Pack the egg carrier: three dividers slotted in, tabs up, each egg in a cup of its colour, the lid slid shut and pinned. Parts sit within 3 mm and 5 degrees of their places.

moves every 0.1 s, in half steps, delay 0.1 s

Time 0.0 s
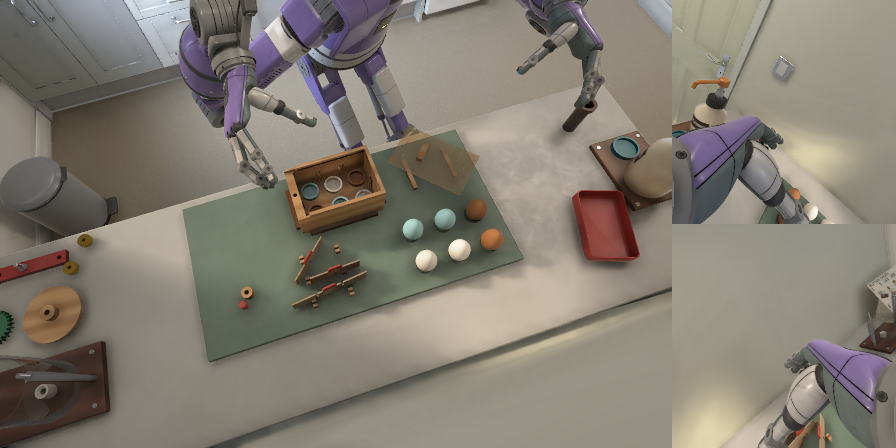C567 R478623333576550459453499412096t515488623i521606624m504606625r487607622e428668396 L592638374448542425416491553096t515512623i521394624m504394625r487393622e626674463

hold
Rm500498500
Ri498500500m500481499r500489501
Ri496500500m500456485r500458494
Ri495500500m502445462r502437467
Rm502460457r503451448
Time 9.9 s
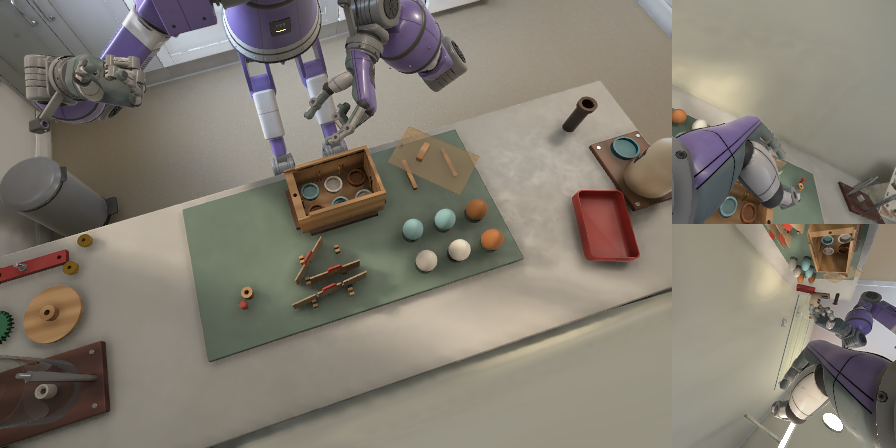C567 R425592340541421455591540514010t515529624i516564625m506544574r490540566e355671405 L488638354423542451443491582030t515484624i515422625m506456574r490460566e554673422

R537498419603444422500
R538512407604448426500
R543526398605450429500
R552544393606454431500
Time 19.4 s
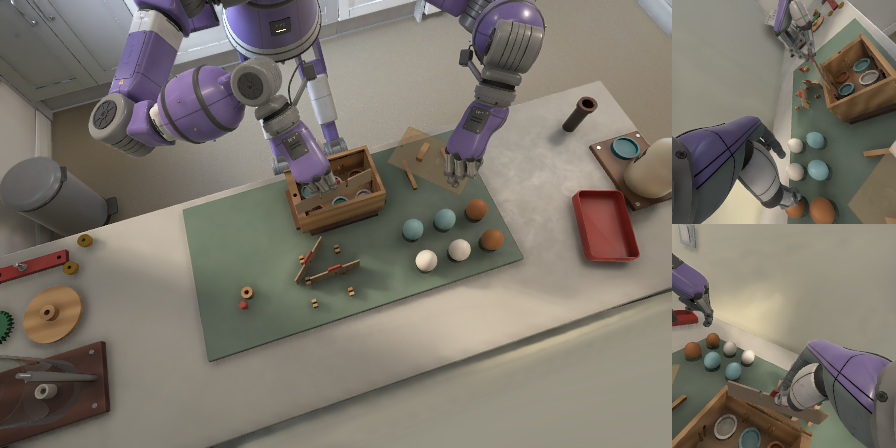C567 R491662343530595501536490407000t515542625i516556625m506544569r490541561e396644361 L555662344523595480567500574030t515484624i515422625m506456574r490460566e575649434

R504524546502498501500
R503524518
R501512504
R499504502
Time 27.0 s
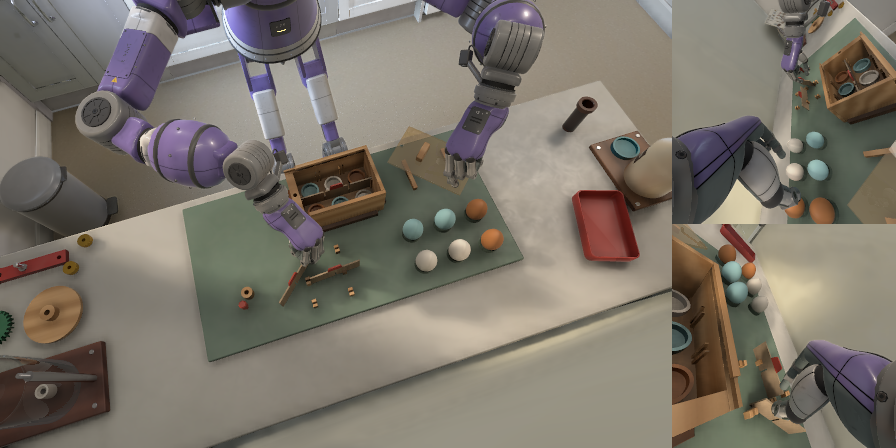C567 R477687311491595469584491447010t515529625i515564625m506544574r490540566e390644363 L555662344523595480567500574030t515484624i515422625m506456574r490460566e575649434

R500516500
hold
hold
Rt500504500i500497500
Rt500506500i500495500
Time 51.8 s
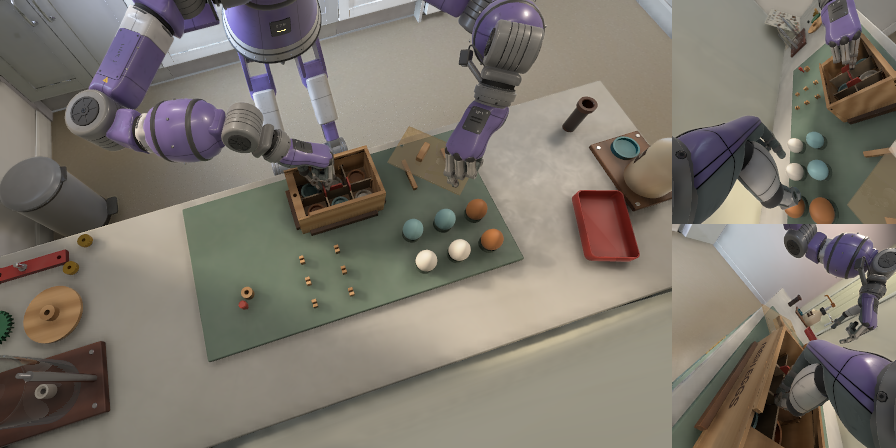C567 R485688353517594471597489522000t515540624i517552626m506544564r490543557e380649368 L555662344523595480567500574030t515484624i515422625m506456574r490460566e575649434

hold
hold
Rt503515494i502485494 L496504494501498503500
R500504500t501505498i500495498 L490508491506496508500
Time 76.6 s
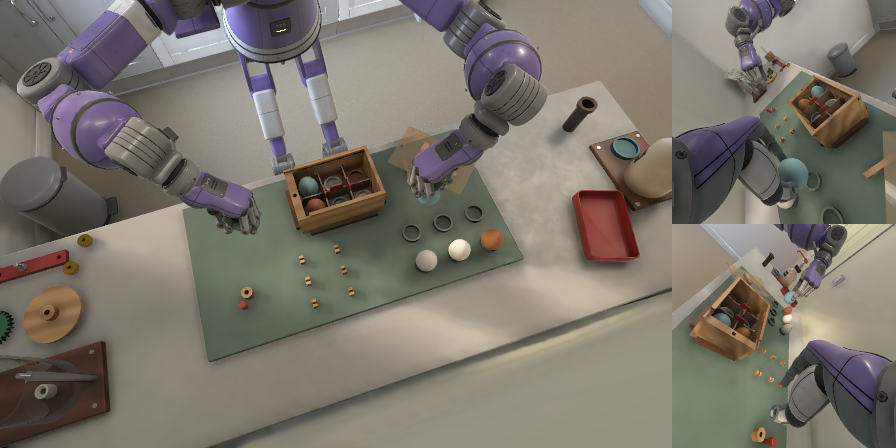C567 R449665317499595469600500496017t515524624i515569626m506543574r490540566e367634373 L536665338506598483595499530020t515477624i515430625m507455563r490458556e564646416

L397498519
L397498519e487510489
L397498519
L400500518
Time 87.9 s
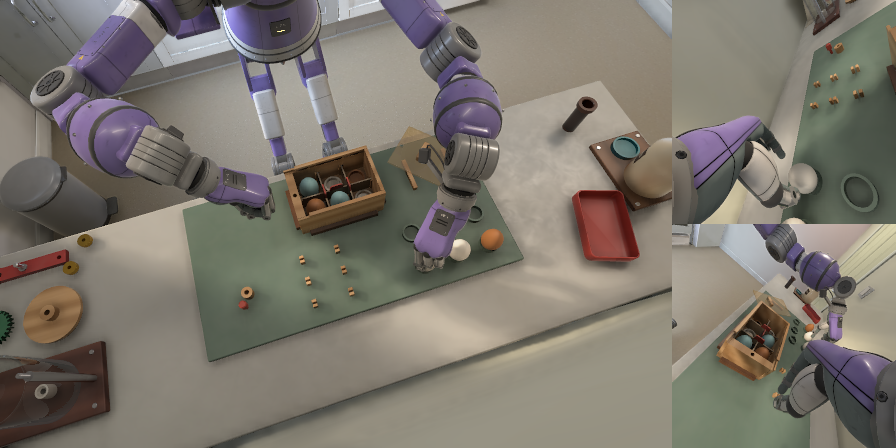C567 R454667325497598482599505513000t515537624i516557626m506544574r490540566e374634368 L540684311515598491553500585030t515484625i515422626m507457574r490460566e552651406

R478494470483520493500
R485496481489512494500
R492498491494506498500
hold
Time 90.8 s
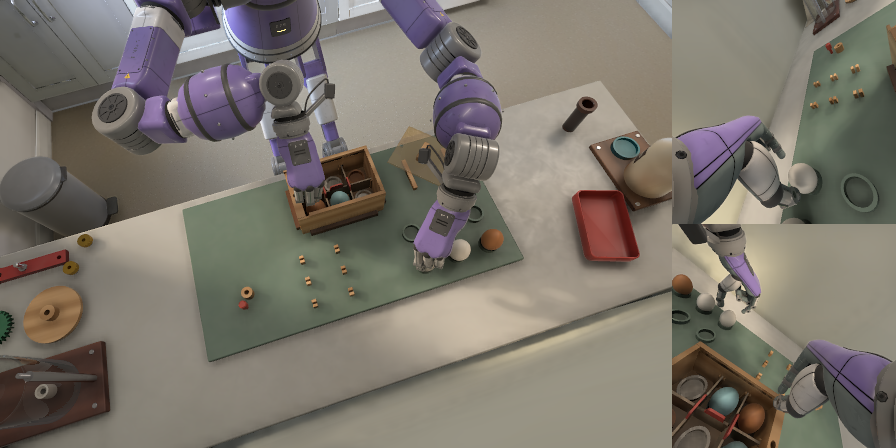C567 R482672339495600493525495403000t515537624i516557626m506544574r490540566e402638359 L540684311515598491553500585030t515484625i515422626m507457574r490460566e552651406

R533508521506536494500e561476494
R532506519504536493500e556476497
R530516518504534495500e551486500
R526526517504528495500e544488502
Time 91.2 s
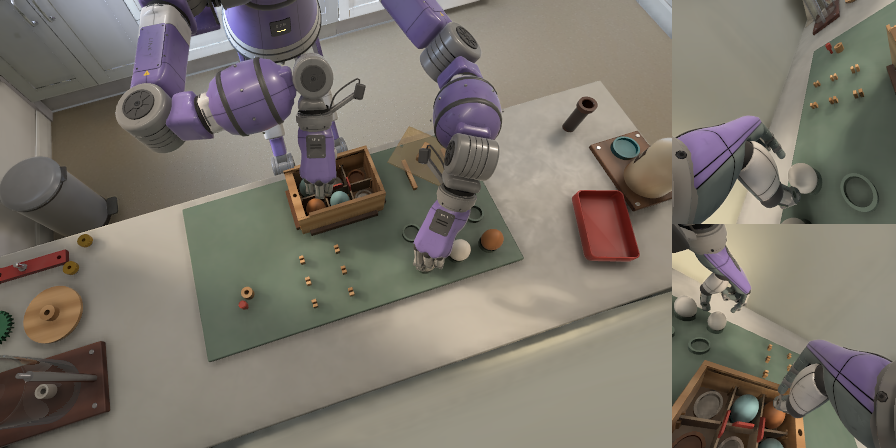C567 R489674343499600498498498400000t515537624i516557626m506544574r490540566e415635358 L540684311515598491553500585030t515484625i515422626m507457574r490460566e552651406

R516540509503516497500e523492501
R506544502e506492500
R500538500e498496499
R500526500e500496500
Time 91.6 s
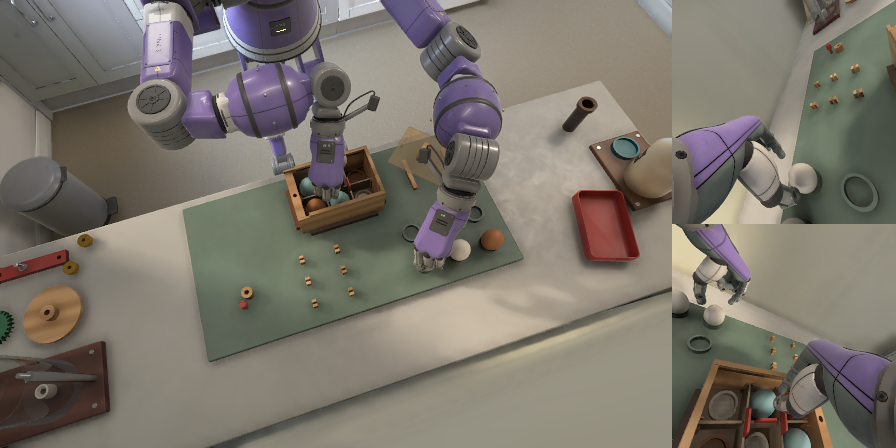C567 R492682345500600500488500401000t515537624i516557626m506544574r490540566e421633358 L540684311515598491553500585030t515484625i515422626m507457574r490460566e552651406

R502514501
R502508501
hold
hold
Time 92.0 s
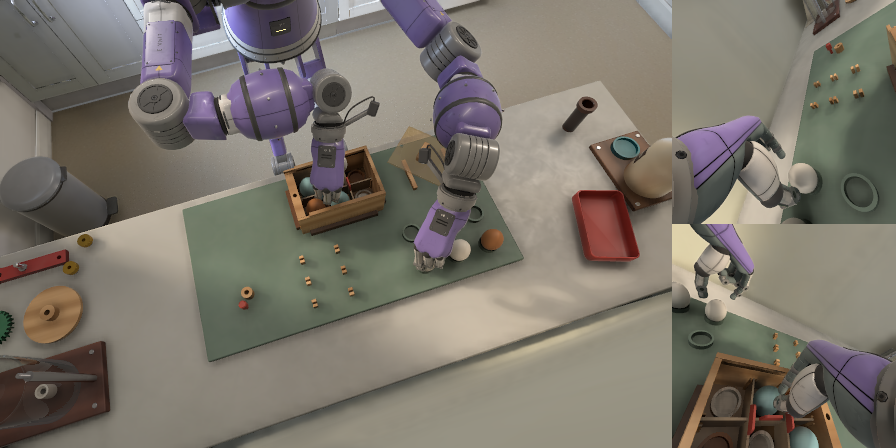C567 R492685345500600500488500401000t515537624i516557626m506544574r490540566e421633358 L540684311515598491553500585030t515484625i515422626m507457574r490460566e552651406

R503502499
hold
R504500499i500500499
hold
hold
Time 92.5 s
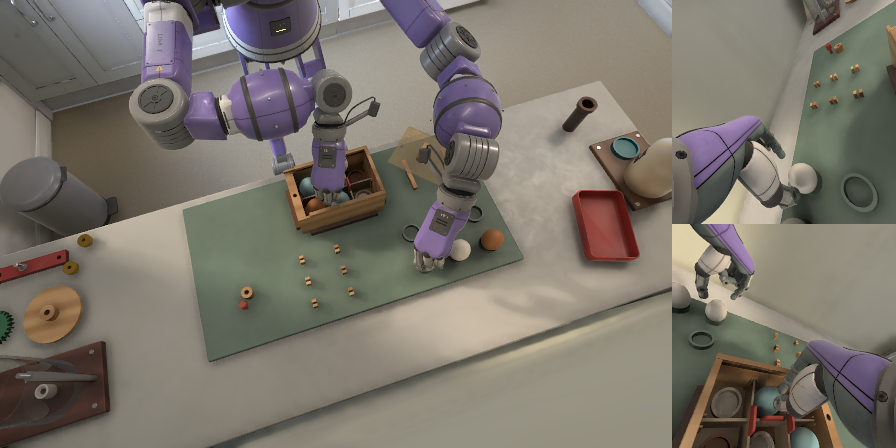C567 R493685345500600500488500401000t515536624i516557626m506544574r490540566e421633358 L540684311515598491553500585030t515484625i515422626m507457574r490460566e552651406

R502498501t500501500
R500488500
R498474499i500501500
R494452498499496502500i500500501
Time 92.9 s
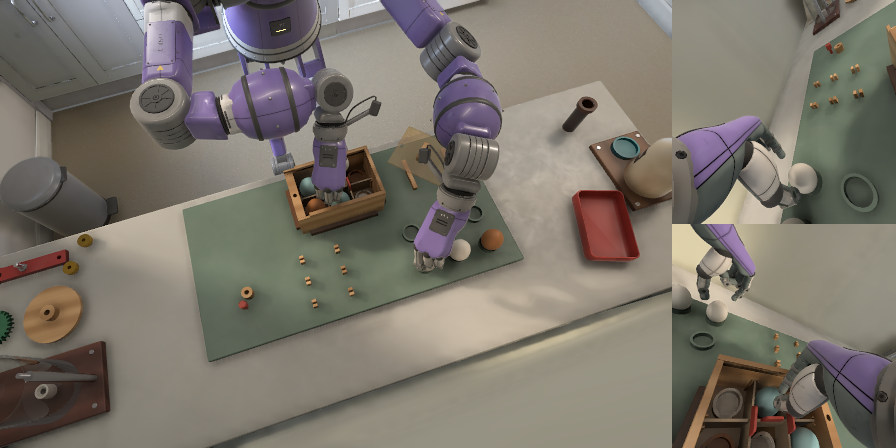C567 R493684345500600500488500401000t515537624i516556625m506544575r490540566e421633358 L540684311515598491553500585030t515484625i515422626m507457574r490460566e552651406

R489438494499488502500
R479454487497478503500t500499500
R469478479496468505500
R465492478496464507500
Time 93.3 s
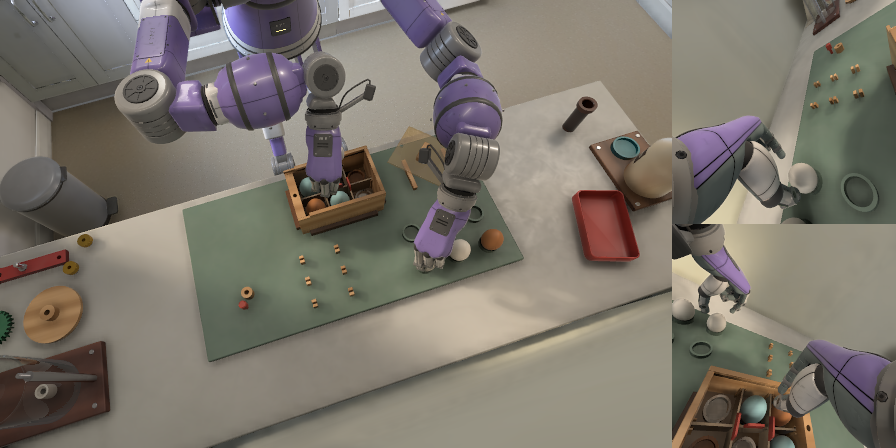C567 R491673344499600499497498400000t515537624i516557626m506544574r490540566e417627357 L540684311515598491553500585030t515484625i515422626m507457574r490460566e552651406

R465492478494462506500
R464494480494462506500
R464494480496462507500
R465494478496462507500
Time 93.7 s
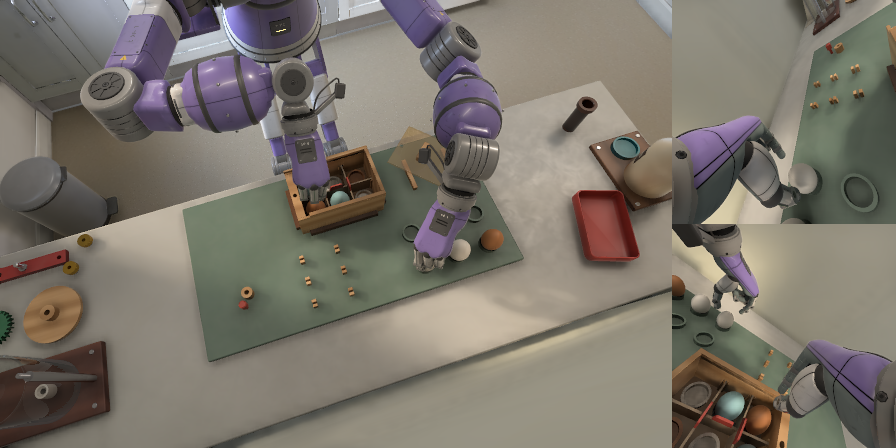C567 R483672339495600494524495403000t515536624i516557626m506544574r490540566e404626358 L540684311515598491553500585030t515484625i515422626m507457574r490460566e552651406

R467492479494462504500
R465492478494462504500
R462494479496462507500
R464494480496464507500
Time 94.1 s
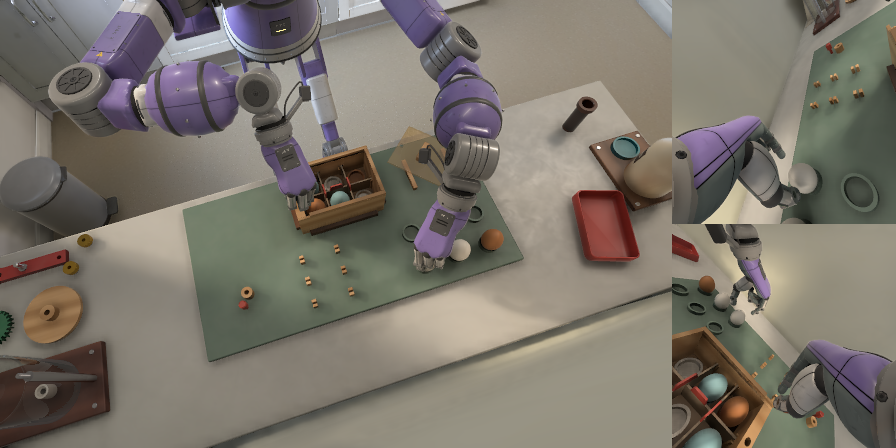C567 R475670334493599488551493414000t515536624i516557626m506544574r490540566e390626361 L540684311515598491553500585030t515484625i515422626m507457574r490460566e552651406

R465492478494462506500
R465492478494462506500
R463494478496462507500
R465494478496464505500e459494523
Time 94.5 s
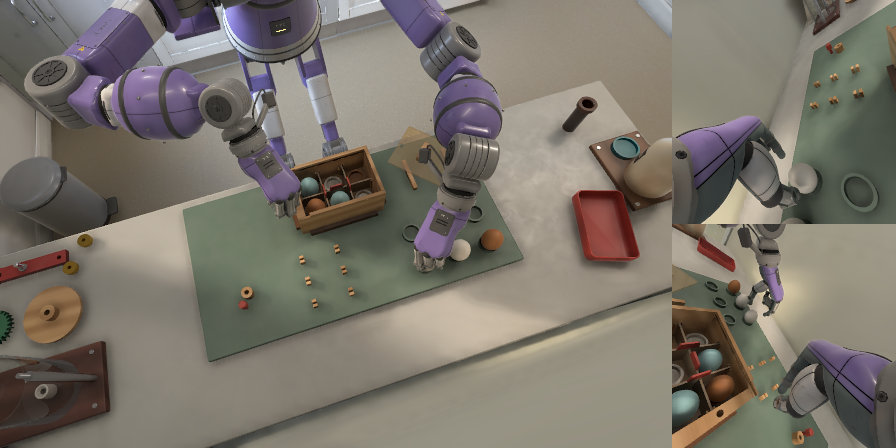C567 R468669329492598482574493433000t515536624i516557626m506544574r490540566e379626366 L540684311515598491553500585030t515484625i515422626m507457574r490460566e552651406

R465494478494462504500e461492523
R462492479494462506500
R462494479496462507500
R465492478496462507500
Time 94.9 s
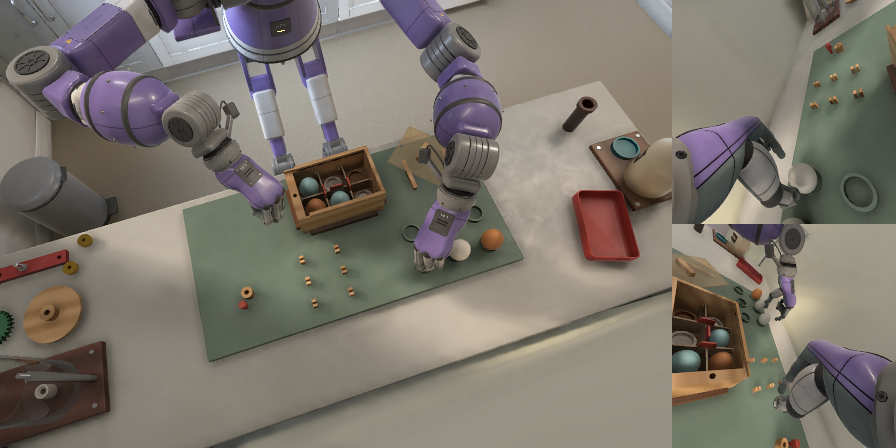C567 R460667325494597476589494455000t515536624i516557626m506544574r490540566e371625371 L540684311515598491553500585030t515484625i515422626m507457574r490460566e552651406

R465494478494462506500
R465494478494462506500
R466494481496466507500
R475496486496474505500
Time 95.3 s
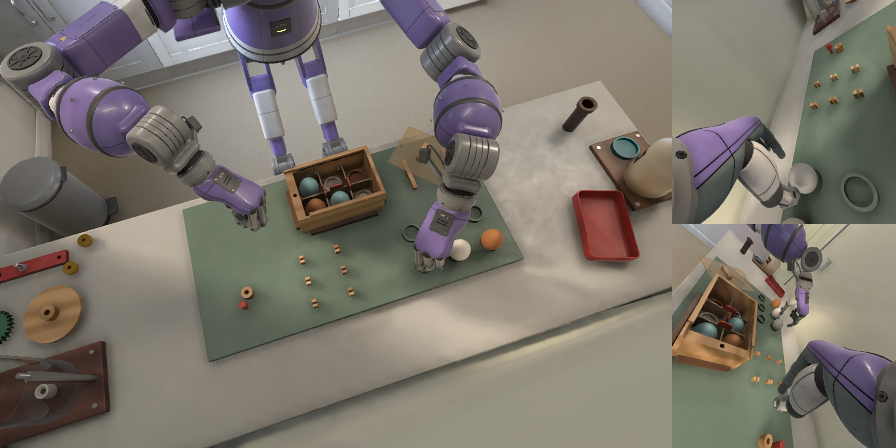C567 R453666320497596471598497482000t515536624i516557626m506544574r490540566e367626373 L540684311515598491553500585030t515484625i515422626m507457574r490460566e552651406

R484498491497482503500
R493500496
R496500499499498502500
hold
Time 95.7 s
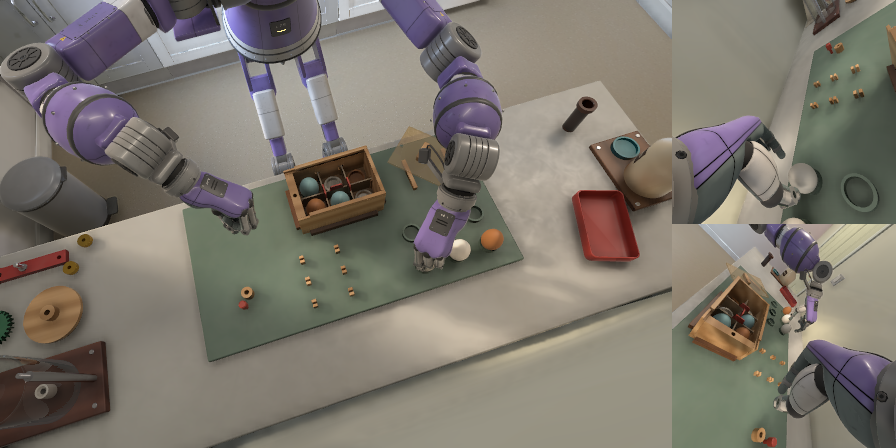C567 R449665317499595469600499496000t515536624i516557626m506544574r490540566e366627374 L540684311515598491553500585030t515484625i515422626m507457574r490460566e552651406

hold
hold
L500508500
L499518502
L499524502
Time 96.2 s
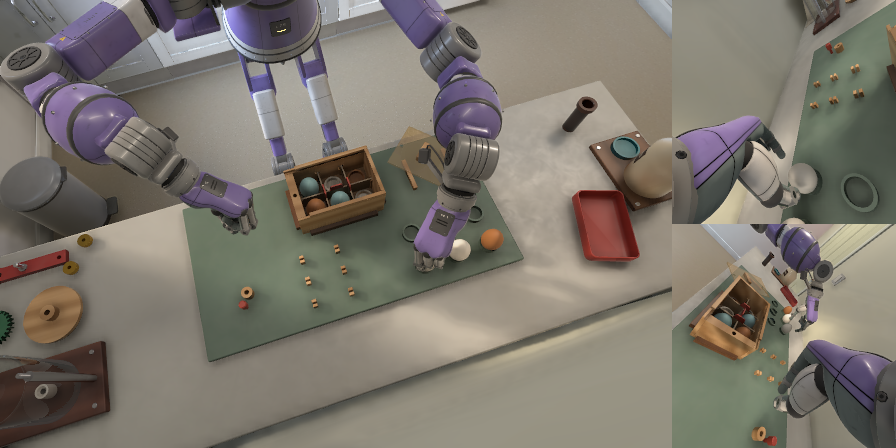C567 R449665317499595469600500496000t515536624i516557626m506544574r490540566e366627374 L540685311515598491553500585030t515484625i515422626m507457574r490460566e552651406

L502526501
L500524500
L500518500
L500510500
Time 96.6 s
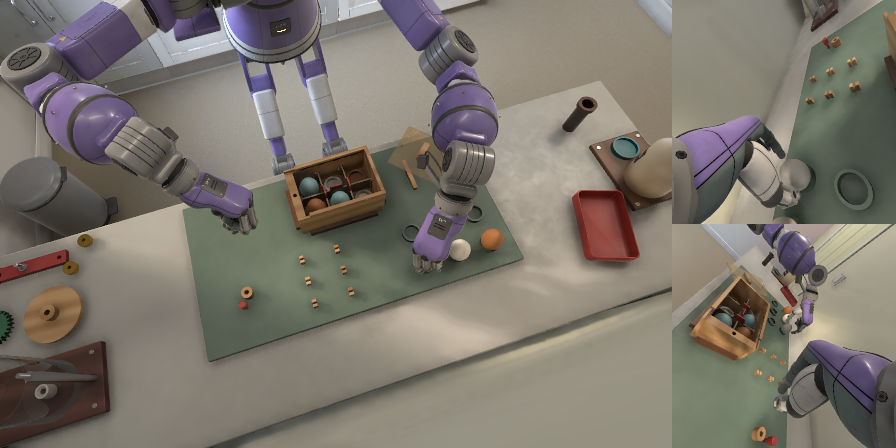C567 R449665317499595469600500496000t515536624i516557626m506544574r490540566e366627374 L540690311515598491553500585030t515484625i515422626m507457574r490460566e552654407

hold
hold
Lt500496500i500504500
Lt500494500i500506500
Lt500494500i500506500
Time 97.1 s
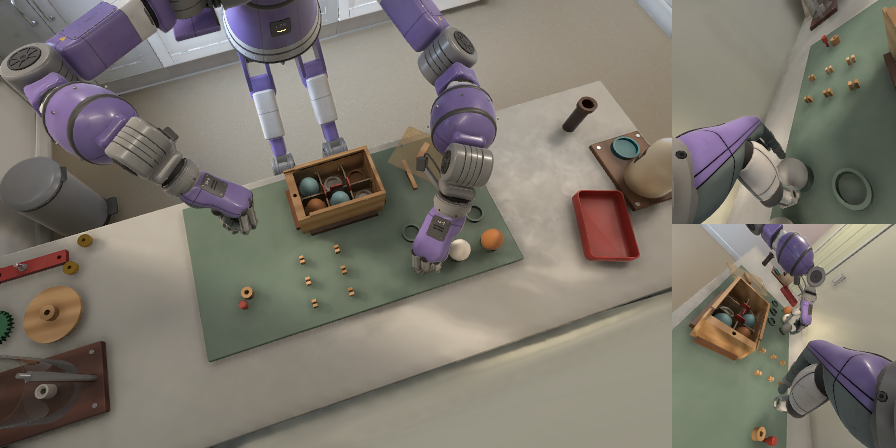C567 R449665317499595469600500496000t515536624i516557626m506544574r490540566e366627374 L540691311515598491553500585027t515482625i515424626m507457574r490460566e552654407

Lt500495500i500506500
Lt500495500i500506500
Lt500497499i501505499
Lt501492498i502509498m500500498r500500498
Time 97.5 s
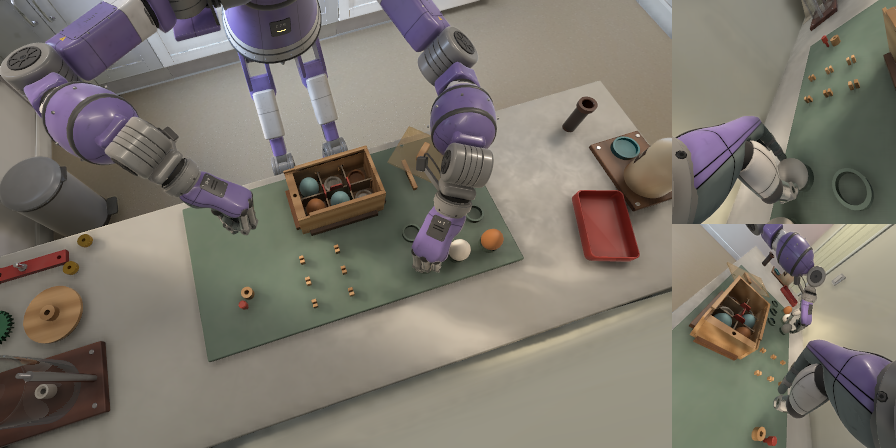C567 R449665317499595469600500496000t515536624i516557626m506544574r490540566e366627374 L540691311515598491553500585020t515478625i514428626m507457574r490460566e552654407

Lt501487497i502514497m500500497r500500497
Lm500500497r500500497
Lt501487497i501514497m500500497r500500497
L500494500m500500497r500500497
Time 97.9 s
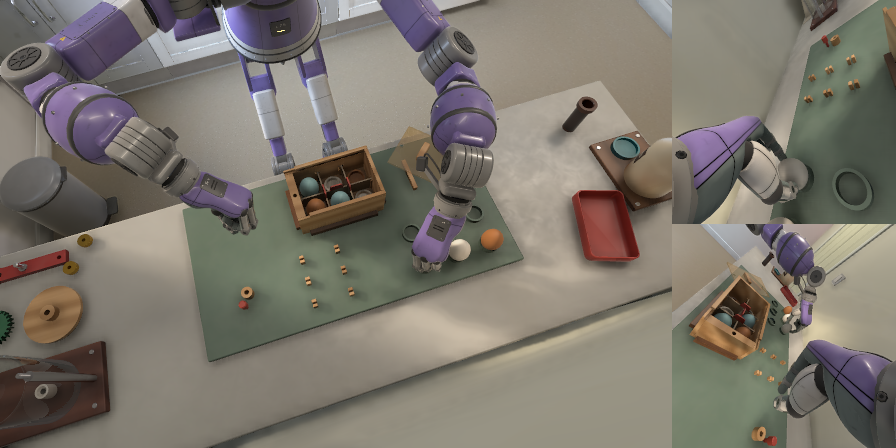C567 R449665317499595469600500496000t515536624i516557626m506544574r490540566e366627374 L540691311515598491553500585019t515477624i515430626m507457571r490460563e552654407

L500480500t501487497m500500497r500500497
L500460500m500500497r500500497e507476498
L500434500
L497412501m500500497r500499497
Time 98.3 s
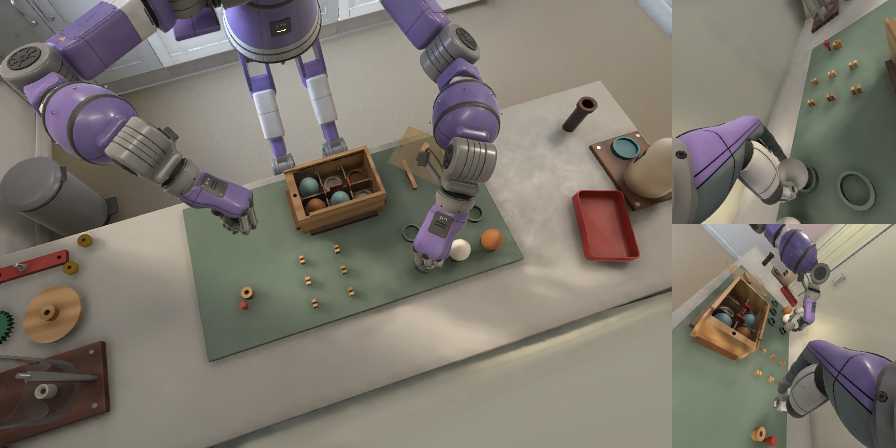C567 R449665317499595469600500496000t515536624i516557626m506544574r490540566e366627374 L540685311515598491553500585019t515477624i514430626m507457567r490460559e552652407

L485406514500506500500
L469414530500512500500
L447442552500522500500m500499498r500499499
L429474571500530500500
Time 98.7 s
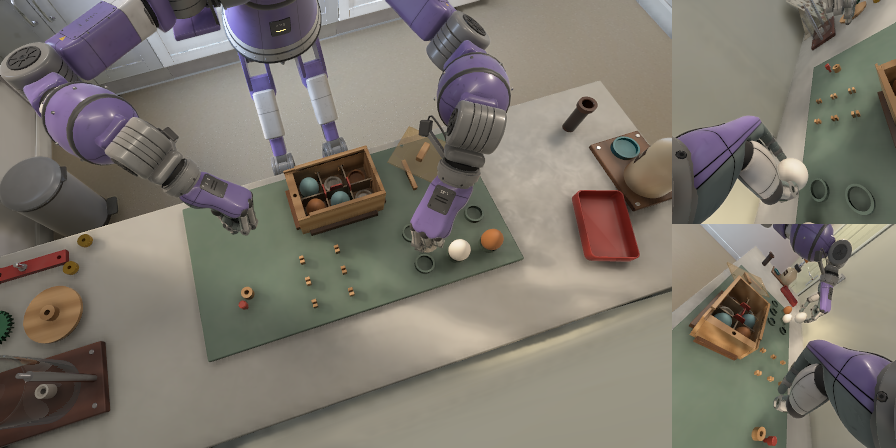C567 R449665317499595469600500496000t515536624i516557626m506544574r490540566e366627374 L535667315515598489558500581019t515477624i514430626m507457564r490459557e554645406

L420494579502532501500e524522529
L417498580502534501500e521518526
L417500580502534501500
L419502581502534501500
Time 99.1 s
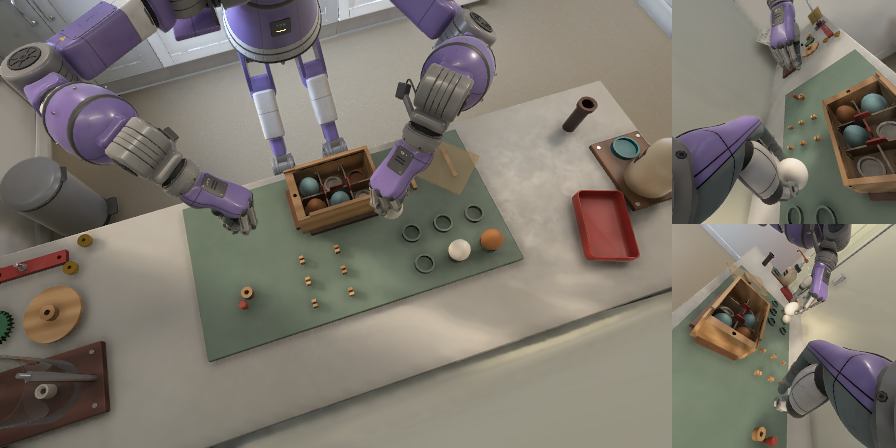C567 R449665317499595469600500496000t515536624i516557626m506544574r490540566e366627374 L518665332512598486576500565019t515477624i514430626m507456563r490458556e560648412

L417500580501534503500
L417500580501534503500
L417502580502534501500
L422508573502532501500
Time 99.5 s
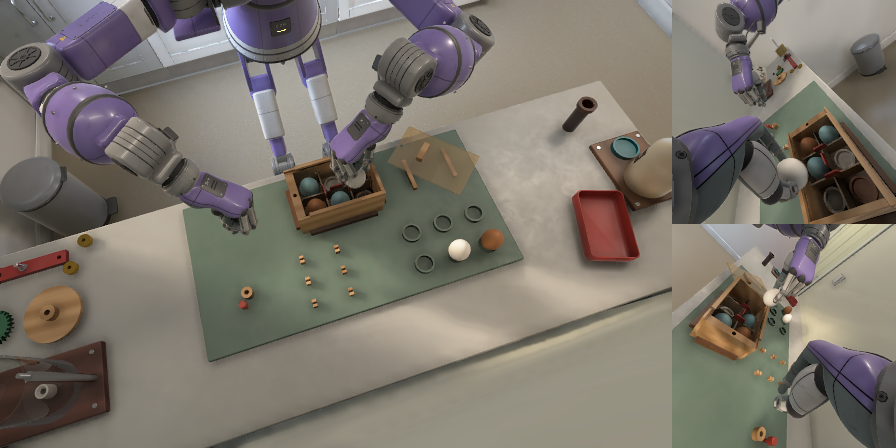C567 R449665317499595469600500496000t515536624i516557626m506544574r490540566e366627374 L500665349508598483590500544019t515477624i514430626m507456563r490458556e561652414

L445532554504522501500
L470554528502512501500
L488556511
L497544503501502503500
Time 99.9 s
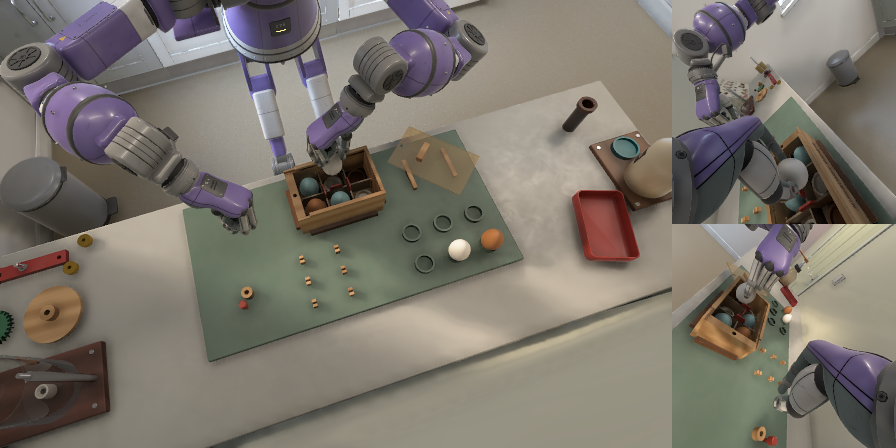C567 R449665317499595469600500496000t515536624i516557626m506544574r490540566e366627374 L490672359506598483595499531019t515477624i514430626m507456563r490458556e559657415

L500526500
hold
hold
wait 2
L500514500t499489498i502513497m500499500r500499500
